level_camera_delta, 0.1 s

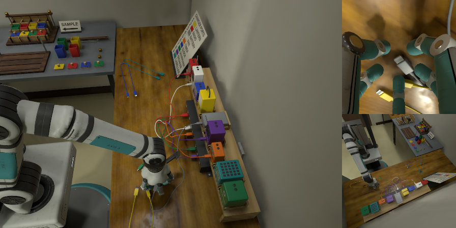R -48 883 356, 0 100 0, -29 0 -96, 45, tips 0 -31 146, 28 -9 146, 18 24 146, -18 24 146, -29 -9 146. Base. Camera 906, 1 78 63, 100 -1 0

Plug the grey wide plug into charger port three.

R500507500500500500498t500502500i497501500m499498500r501498500l502500500 B500500500
